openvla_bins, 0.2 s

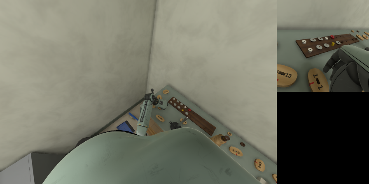R 228 137 949, 6 38 92, 98 17 -13, 44, tips 18 13 146, 20 99 147, 8 53 90, -13 48 79. Base. Head -40 54. Camera 886, 0 -59 -81

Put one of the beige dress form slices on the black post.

127 129 129 128 155 165 98 128 128 128 128 128 128 128 128 128 128 128 128 128 128 128 128 128
